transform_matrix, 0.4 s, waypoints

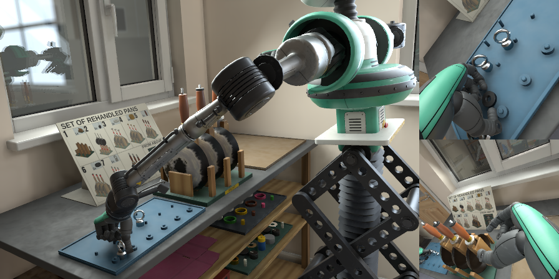R 389 -183 383, 2 88 -47, 100 -2 0, 21, tips 14 22 125, 15 72 126, 6 43 74, -10 40 66, -22 39 59. L 409 569 4, 1 1 -100, -92 38 0, 22, tips 17 -21 106, 17 -73 107, 6 -44 74, -10 -40 66, -21 -39 60. Base. Camera -275 1145 490, 55 -80 -25, -83 -56 -6
right matrix: 0.005 1.000 0.015 0.389 0.473 -0.016 0.881 -0.183 0.881 0.002 -0.473 0.383; gripper: 0.021; thumb: 0.014 0.022 0.125; index: 0.015 0.072 0.126; middle: 0.006 0.043 0.074; ring: -0.010 0.040 0.066; little: -0.022 0.039 0.059
left matrix: -0.383 -0.924 0.008 0.409 -0.924 0.383 0.007 0.569 -0.010 -0.005 -1.000 0.004; gripper: 0.022; thumb: 0.017 -0.021 0.106; index: 0.017 -0.073 0.107; middle: 0.006 -0.044 0.074; ring: -0.010 -0.040 0.066; little: -0.021 -0.039 0.060
base: 0.000 0.000 0.000

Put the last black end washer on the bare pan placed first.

right matrix: 0.006 1.000 0.015 0.389 0.474 -0.016 0.881 -0.183 0.881 0.002 -0.474 0.383; little: -0.021 0.040 0.059
left matrix: -0.386 -0.922 0.006 0.407 -0.922 0.386 0.007 0.569 -0.009 -0.002 -1.000 0.001; gripper: 0.005; thumb: 0.018 -0.031 0.106; index: 0.018 -0.062 0.107; ring: -0.010 -0.040 0.065
